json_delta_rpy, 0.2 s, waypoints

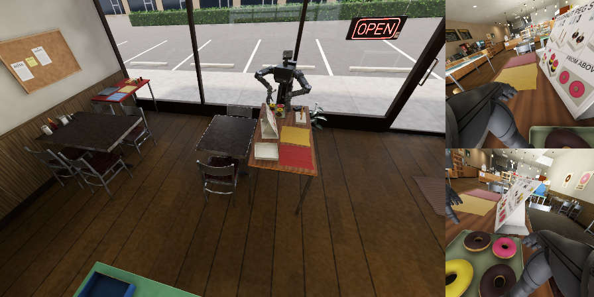R 591 78 122, 4 43 -90, 100 0 5, 81, tips 13 -15 100, 18 94 101, 3 97 101, -11 98 97, -24 95 80. L 668 316 115, 37 -20 -91, -65 -75 -10, 81, tips 13 19 99, 18 -96 100, 3 -97 101, -10 -98 97, -24 -95 80. Base. Camera 2808 1017 1401, -57 -48 -67, -60 80 -6

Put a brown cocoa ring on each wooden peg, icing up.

{"right": {"position": {"x": 0.8, "y": 23.6, "z": -42.1}, "rotation": {"roll": 5.3, "pitch": -0.8, "yaw": -0.1}, "thumb": {"thumb_x": 0.1, "thumb_y": -4.2, "thumb_z": -1.7}, "index": {"index_x": 0.0, "index_y": 2.9, "index_z": -1.2}, "middle": {"middle_x": 0.0, "middle_y": 0.4, "middle_z": -0.1}, "ring": {"ring_x": 0.0, "ring_y": -0.2, "ring_z": 0.1}, "little": {"little_x": 0.0, "little_y": 0.1, "little_z": 0.0}}, "left": {"position": {"x": 6.3, "y": -72.4, "z": -34.0}, "rotation": {"roll": -6.2, "pitch": -4.6, "yaw": 10.7}, "thumb": {"thumb_x": 0.0, "thumb_y": 0.1, "thumb_z": 0.9}, "index": {"index_x": 0.0, "index_y": -1.0, "index_z": 0.2}, "middle": {"middle_x": 0.0, "middle_y": -0.8, "middle_z": -0.4}, "ring": {"ring_x": -0.1, "ring_y": 0.0, "ring_z": -0.1}, "little": {"little_x": 0.0, "little_y": 0.1, "little_z": 0.1}}}
